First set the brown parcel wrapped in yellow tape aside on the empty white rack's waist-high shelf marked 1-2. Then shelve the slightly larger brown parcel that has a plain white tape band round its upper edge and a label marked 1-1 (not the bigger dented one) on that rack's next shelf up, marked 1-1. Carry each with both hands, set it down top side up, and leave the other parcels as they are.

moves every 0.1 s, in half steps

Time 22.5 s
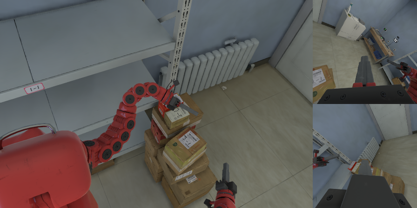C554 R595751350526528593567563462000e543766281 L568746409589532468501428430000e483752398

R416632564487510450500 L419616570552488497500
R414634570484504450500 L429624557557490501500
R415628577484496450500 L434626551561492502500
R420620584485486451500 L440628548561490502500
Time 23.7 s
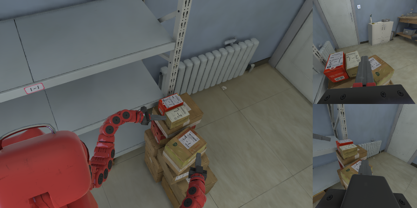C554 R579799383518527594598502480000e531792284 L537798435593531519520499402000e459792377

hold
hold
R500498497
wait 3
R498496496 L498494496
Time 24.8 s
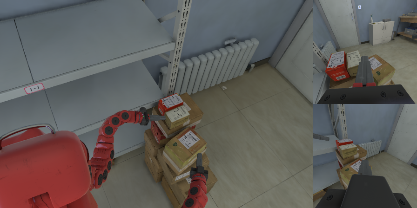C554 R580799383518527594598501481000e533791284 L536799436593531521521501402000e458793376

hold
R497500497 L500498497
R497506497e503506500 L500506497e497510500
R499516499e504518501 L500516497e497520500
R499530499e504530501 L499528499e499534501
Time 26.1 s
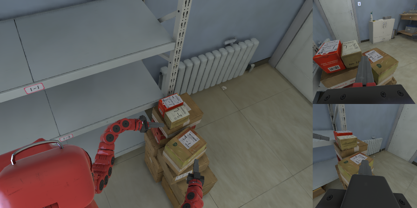C554 R580819383518527594598501481000e533810284 L536819436593531521522501402000e458811376

R500550497e503552503 L499550499e500554500
R500552497e503552503 L499552499e500556500
R500550497e503552503 L499550499e500554500
R500548497e503552503 L500548497e501554499
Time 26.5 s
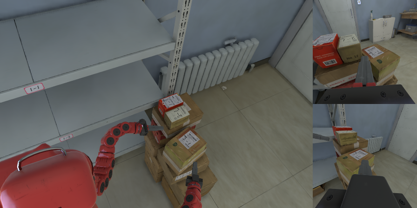C554 R580827383518528594598501481000e533818284 L536827436593531521522501402000e458820376

R499548499e503552503 L500548497e503554500
R499552499e501554501 L500552497e501556499
R499554499e501554501 L499554499e500556500
R500550497e501552501 L499550499e500554500
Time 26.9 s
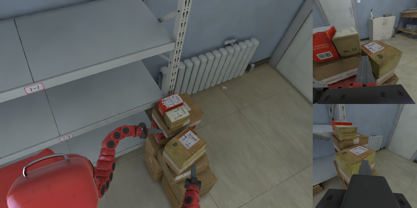C554 R580836383518528594598501481000e533827284 L536836435593531521522501402000e458829376

R500548497e501552501 L499548499e500554500
R500550497e501552501 L499550499e500554500
R499550499e501552501 L500550497e501554499
R499552499e501552501 L500550497e501554499
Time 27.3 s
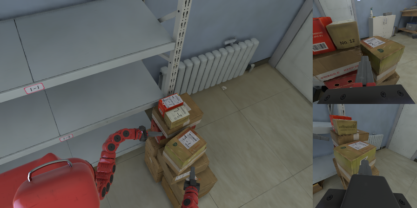C554 R580845383518527594598501481000e533836284 L536845436593531521522501402000e458838376

R499550499e501552501 L500548497e501554499
R498552496e501554501 L499550499e500554500
R500548497e501552501 L499548499e501554501
R500542497e503550503 L499542499e501552501
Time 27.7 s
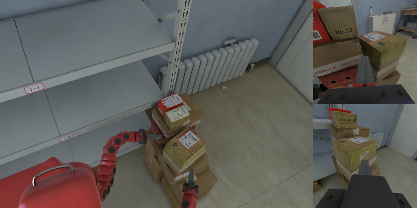C554 R580855383518527594598501481000e533845284 L536854435593531521521501402000e458847376

R499530499e503540503 L499530499e503542503
R499518499e503526503 L500518500e501528501
hold
L500500497
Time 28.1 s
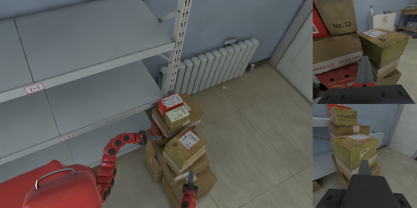C554 R580858383518527594598501481000e533850284 L536858436593531521522501402000e458852376

hold
hold
R498502511499500501500 L511500494503500500500
R497504524497500503500 L524504492507500501500
R496506540496500504500 L538506489511500500500
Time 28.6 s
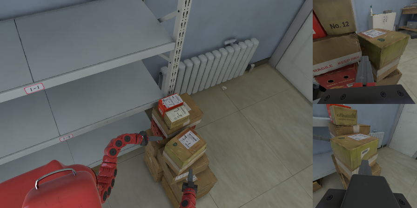C554 R579859386517528594598502481000e533850286 L538858435593531521521503402000e459852376

R495506547496500504500 L545506487513500501500
R492504547496500504500 L543506486511500500500
R492504541 L539504484510500501500
R493502534497502503500 L532504486
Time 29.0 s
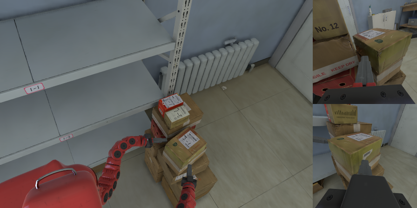C554 R579860394516531594598503482000e534847292 L545860433593529523521509403000e463853373

R491500527 L525502488506500500500
R488500522 L521500486
R487500518 L515500484
R486498509 L509498484
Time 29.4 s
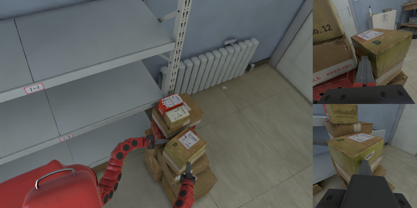C554 R577860397517531593598504480000e533846295 L548860432593529524521511403000e466854372

R486498503 L504498484
R479498494 L493498478
R467498483 L482498470
R456498473 L470498459
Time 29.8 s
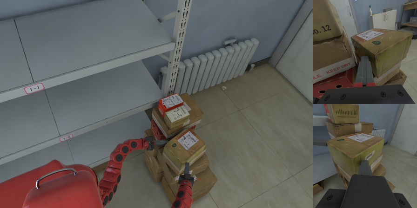C554 R575860395518531593598504480000e531848294 L546860429592529525522511403000e465855369

R451498468 L464498453
R449498467 L461498453
R448498468 L463498455
R454498474 L469498460
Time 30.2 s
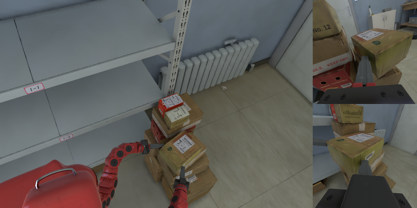C554 R569860389518531593598504479000e525852289 L540860424592529525522511403000e461857363

R464498480 L476498467
R482498484 L482498484
R499498486 L486498501
R515498487 L491498516
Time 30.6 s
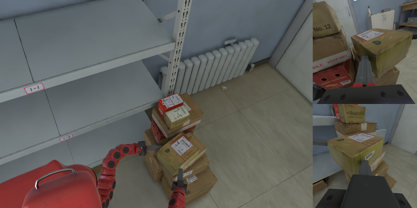C554 R565861386517531593598504480000e522853286 L536860421593529524521511403000e458858360

R528496490 L494498527
R538496506 L510498536
R545496522 L527496541
R548498536 L546496542
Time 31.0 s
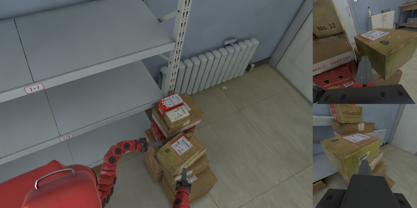C554 R572861388517531594598504481000e527852287 L538860427593529523521511403000e459856366

R547498543 L552498538
R536496544 L551496528
R524498539 L545496517
R511496526 L529496507
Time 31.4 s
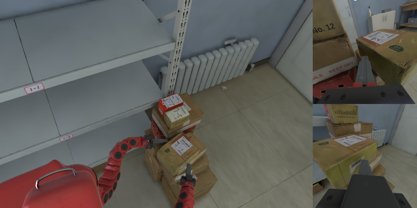C554 R578860395516531594598504481000e533847293 L546860432593529523520511403000e464854372

hold
hold
hold
hold
R497498500 L501498496
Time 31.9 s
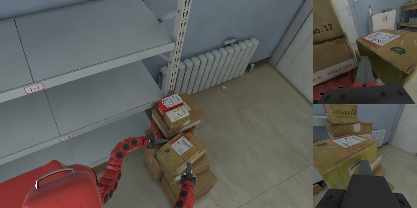C554 R578860396517531593598504481000e534847295 L548860432593529523521511403000e465854372

R493498505 L505498491
R489498509 L508498488
R488498510 L511496485
R486498512 L511496485
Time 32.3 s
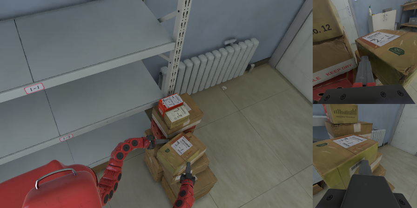C554 R577860397518531593598504480000e533847296 L548860432593529524521511403000e466854371

R485498513 L513496482
R485498513
R485498513 L512496484
R484498515 L512496484
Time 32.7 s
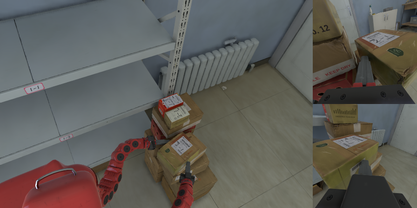C554 R577860397519531593598504479000e532847296 L549860431592529525523511403000e466854370

L513496482
R482496513 L513494482
R482492513 L513490482
R481486515 L513486482
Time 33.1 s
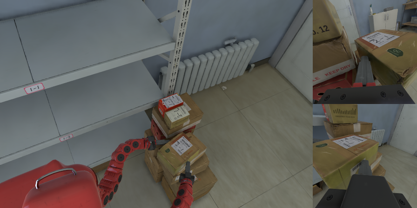C554 R577860398519532593598503479000e532847296 L549860431592530525523511403000e466854370

R481478515 L513478482
R482470516501494501500 L513474480
R482466516 L513470480
R482470516 L515476481
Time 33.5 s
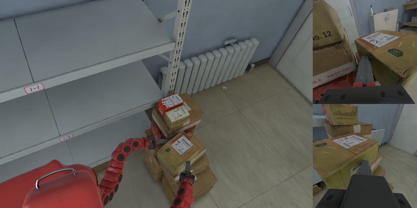C554 R577858398519532593598503479000e532845297 L549857431592530526524512403000e467853370

hold
R481486515 L513490482
hold
hold
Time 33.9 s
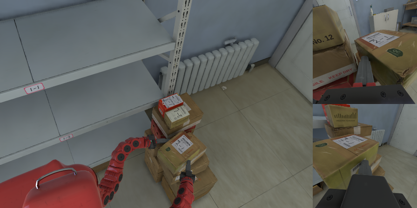C554 R577856398519532593598503479000e533845297 L549855431592530526524511403000e467852370

hold
R473494508 L506498476
R463494501501496501500 L497498468499508499500
R449498491503498503500 L484500461499510499500
R433500484503500503500 L471500454
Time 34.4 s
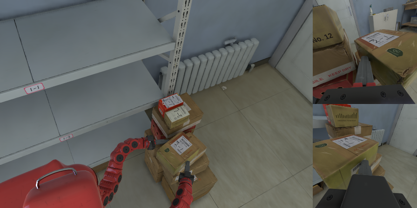C554 R576856397520533592598503478000e530846295 L548855429592530525523511403000e466853368

R418498479 L458500451500512497500
R406494475501500501500 L446496447500512497500
R394486479 L433490449500514497500
R385478483504498501500 L422478452
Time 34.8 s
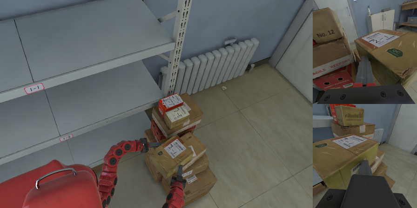C554 R563856390523533592597503475000e519851290 L536856423592530523521512403000e459855364

R381466496504498501500 L416468464498512496500
R382454510 L416456479
R388440527 L418442495e448480533
R397432541503492503500 L425432507499508499500e430474549
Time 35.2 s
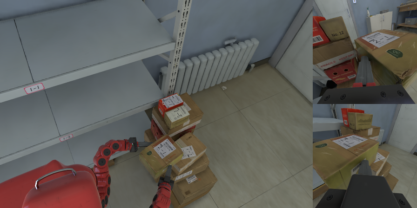C554 R546850388525533591596503473000e504852289 L520850421593529522519511403000e450854364

R403424552 L431426518499506499500e417468560
R409424560503490503500 L436422525499504499500e413460564
R418418568504488501500 L442418531500502497500e428454567
R424414574504488501500 L448416536500502497500
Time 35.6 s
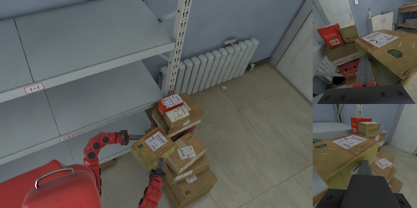C554 R534839395523533592597503475000e497846298 L507838428593530523521511403000e436848374

R428412578503486500500 L454414541500502497500e448444569
R430412579503486500500 L456414544500500497500e446440567
R432410582504486501500 L459412547500500497500
R434416583503486503500 L461412548500498497500
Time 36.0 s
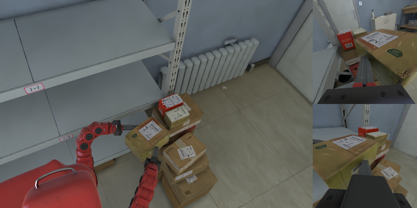C554 R526826406519532593598503478000e495837309 L498826437592530526524511403000e426838384

R434414586503486503500 L462412552500498497500
R438414587501484501500 L465412552501498499500
R438412587503484500500 L465414552501498499500
R437414586503484500500 L467414554501498499500
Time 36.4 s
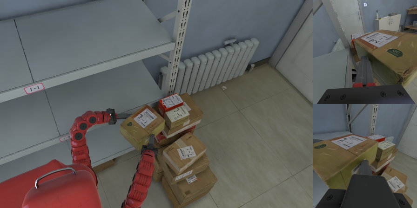C554 R520815417515533593598503482000e495825322 L490814447591530530528511404000e420827395

R435416585504484501500 L465418552500496497500
R434416586503484503500 L464416554501496499500
R431418586503484503500 L463420555501496499500
R427422585501484501500 L460422555503496497500
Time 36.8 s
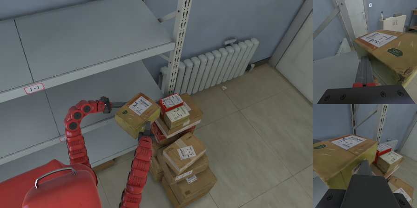C554 R514802430511532594599503487000e495812332 L482802459589530534532510406000e415815403

R420424584501482501500 L454426553503494497500
R413432583503482503500 L448432553503494497500
R403442579503482503500 L440440551501494499500
R394454574503482503500 L430452547501494499500
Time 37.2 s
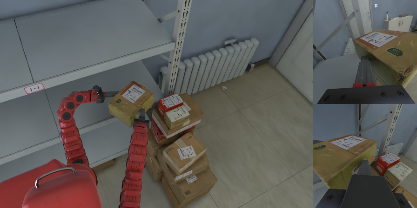C554 R503791445505533594600503494000e495798341 L470790471587530540538510408000e408803408

R382470566501482501500 L421468539501494499500
R376486554501480501500 L413486529501494499500
R369502539503482503500 L409504516501494499500
R368520528503482503500 L408514505501494499500
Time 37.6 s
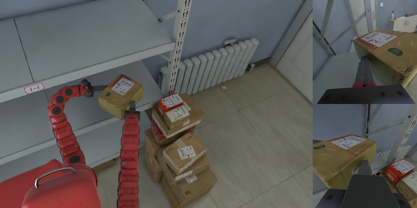C554 R489789455498533595600503501000e490789346 L453788479584530545544510411000e399797408

R368526522503482503500 L408526497501494499500
R368528519501482501500 L408532494501496499500
R368530514501484501500 L410534491501496499500
R369532509501484501500 L412536489501496499500
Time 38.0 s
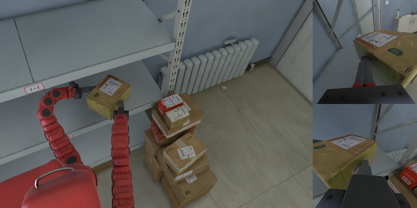C554 R472794458493532594600503507000e482790347 L435794480581530550549510414000e390798404

R370540508501484501500 L412540487501496499500
R373542505501484501500 L416544488501498499500
R380542503501486501500 L423546486501498499500
R391546503501486501500 L436548487501498499500
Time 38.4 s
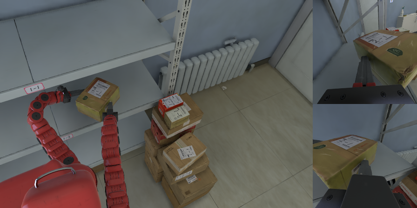C554 R456802459488532594599503511000e473793347 L418802479579529554554510416000e382799399

R407546501 L451546488
R421542500502488504500 L468544490
R438538500 L486540492
R452532499 L500530492503504500500
